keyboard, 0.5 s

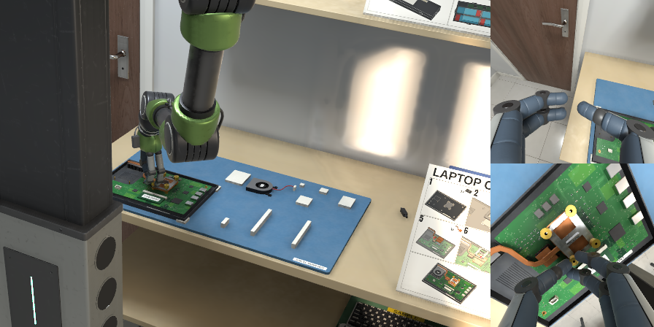R -186 959 1660, 8 99 -13, 51 -16 -84, 0, tips 0 -9 144, 12 12 147, -12 -3 142. L -411 702 1785, 16 68 71, 97 2 -24, 12, tips 0 15 129, 12 -14 130, -12 -14 131. Base. Camera 1854, 3 47 88, 100 -7 0

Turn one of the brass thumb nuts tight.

R> a2 r1 s1 q4 z14 thumb 0 -15 3 index 0 15 3 middle 0 17 4
